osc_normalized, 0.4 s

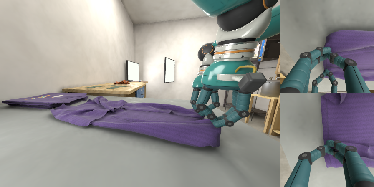R 370 -425 29, -10 14 -98, 73 68 2, 0, tips 0 -1 141, 12 5 144, -12 3 144. L 284 -321 57, 11 -13 -99, 76 64 0, 0, tips 0 2 141, 12 1 142, -12 -7 145. Base. Head -28 10. Camera 178 -44 168, 87 -46 -17, -47 -88 0

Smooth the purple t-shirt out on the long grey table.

[-0.022, 0.002, -0.028, 0.018, -0.006, 0.013, 1.00, 0.000, -0.039, 0.036, 0.000, 0.040, 0.031, 0.000, 0.037, 0.026, 0.006, -0.013, 0.004, -0.001, -0.009, 0.012, 1.00, 0.000, 0.000, 0.000, 0.000, 0.000, 0.000, 0.000, 0.000, 0.000, 0.000, 0.000, 0.000, 0.000, 0.000]
